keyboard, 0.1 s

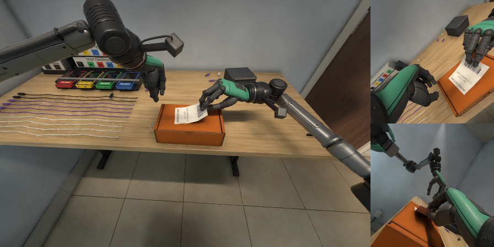R 61 288 360, -79 61 -6, -61 -79 -3, 0, tips 15 40 123, 23 51 125, 6 52 125, -10 43 56, -22 42 51. L -82 246 369, 1 100 3, -20 3 -98, 19, tips 15 -30 124, 21 -64 125, 4 -64 125, -13 -64 122, -28 -67 109. Base. Head 0 31. Camera 1196, 0 71 71, 100 0 0

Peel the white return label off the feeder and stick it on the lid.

R> d2 f6 l1 L> x1
